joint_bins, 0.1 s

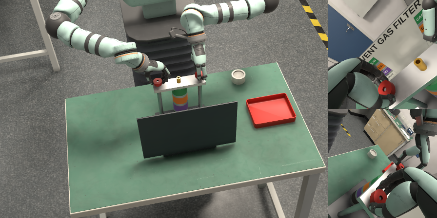R joints 77 49 -67 87 137 -78 -31, 477 -82 225, 0 -1 -100, -16 99 -1, 23, tips 14 22 104, 19 57 105, 3 59 105. L joints 73 41 -63 112 84 -115 124, 479 68 226, -1 -1 -100, -100 -10 1, 23, tips 12 -22 104, 18 -58 105, 3 -59 105. Torso joints 341. Base. Camera 1727 -168 1479, -66 5 -75, 17 98 -8

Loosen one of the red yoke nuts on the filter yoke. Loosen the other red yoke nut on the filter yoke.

132 116 128 108 148 95 108 31 127 121 130 128 134 129 128 130 129 143 122 113 117 155 111 175 31 127 135 130 129 123 130 129 126 129 128 128 128 128
